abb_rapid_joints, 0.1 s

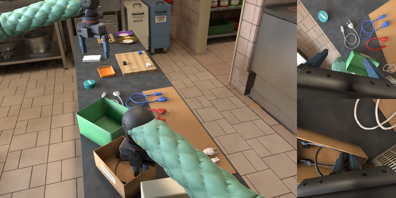R joints 72 68 -79 134 -100 90 -124, 543 -295 25, 0 0 -100, 17 -99 0, 19. L joints 93 31 -76 91 -88 105 -119, 827 85 262, 0 0 -100, 0 -100 0, 110. Torso joints 503. Camera 103 -584 645, 73 42 -54, 49 -87 -2
T_ROB_R: MoveAbsJ [71.8,68.4,-79.3,134.5,-99.7,90.1,-124.5], vmax, fine, tool0;
T_ROB_R: g_MoveTo 18.6;
T_ROB_L: MoveAbsJ [92.8,30.9,-75.7,91.3,-87.6,105.4,-118.9], vmax, fine, tool0;
T_ROB_L: g_MoveTo 110.0;
Set_torso [503.1];

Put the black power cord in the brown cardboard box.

T_ROB_R: MoveAbsJ [73.1,68.5,-77.9,134.9,-97.5,91.5,-124.6], vmax, fine, tool0;
T_ROB_R: g_MoveTo 18.5;
